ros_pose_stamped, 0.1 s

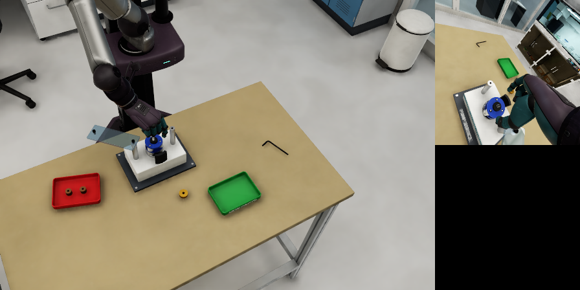R 512 -95 177, -5 6 -100, 76 65 0, 43, tips 15 7 124, 15 87 125, 6 43 74, -10 40 66, -21 39 60. Base. Camera 1347 -325 1255, -52 29 -80, 43 90 5
pose: {position: {x: 0.5116, y: -0.0953, z: 0.1770}, orientation: {x: -0.420, y: -0.907, z: -0.015, w: 0.033}}
gripper: {position: 0.0434}
thumb: {thumb_x: 0.0148, thumb_y: 0.0067, thumb_z: 0.1243}
index: {index_x: 0.0146, index_y: 0.0871, index_z: 0.1254}
middle: {middle_x: 0.0061, middle_y: 0.0432, middle_z: 0.0740}
ring: {ring_x: -0.0098, ring_y: 0.0400, ring_z: 0.0663}
little: {little_x: -0.0209, little_y: 0.0387, little_z: 0.0597}
base: {forward: 0.0000, left: 0.0000, turn_left: 0.000}

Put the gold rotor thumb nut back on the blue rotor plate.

pose: {position: {x: 0.5115, y: -0.0953, z: 0.1769}, orientation: {x: -0.421, y: -0.907, z: -0.015, w: 0.033}}
gripper: {position: 0.0618}
thumb: {thumb_x: 0.0148, thumb_y: -0.0044, thumb_z: 0.1248}
index: {index_x: 0.0197, index_y: 0.0988, index_z: 0.1259}
middle: {middle_x: 0.0051, middle_y: 0.0576, middle_z: 0.1068}
ring: {ring_x: -0.0098, ring_y: 0.0399, ring_z: 0.0656}
little: {little_x: -0.0210, little_y: 0.0388, little_z: 0.0593}
base: {forward: 0.0000, left: 0.0001, turn_left: 0.000}
